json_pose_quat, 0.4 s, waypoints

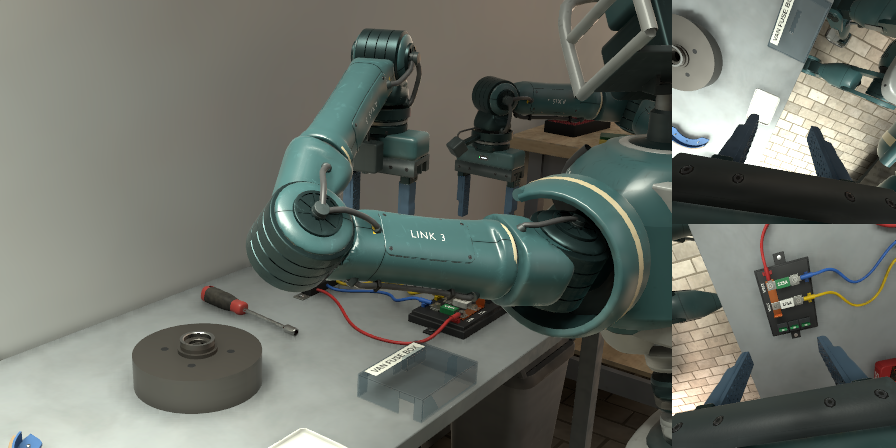R 390 -217 191, 0 0 -100, 100 1 0, 80. L 281 250 310, 0 -1 -100, -98 -19 0, 60. Base. Camera -336 1092 652, 60 -74 -31, -77 -64 2
{"right": {"position": [0.390, -0.217, 0.191], "rotation": [0.002, 0.705, 0.709, 0.001], "gripper": 0.080}, "left": {"position": [0.281, 0.250, 0.310], "rotation": [0.002, 0.771, -0.636, 0.001], "gripper": 0.060}, "base": [0.000, 0.000, 0.000]}

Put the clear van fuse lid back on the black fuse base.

{"right": {"position": [0.390, -0.218, 0.191], "rotation": [0.002, 0.705, 0.709, 0.002]}, "left": {"position": [0.281, 0.249, 0.310]}, "base": [0.001, -0.043, 0.002]}
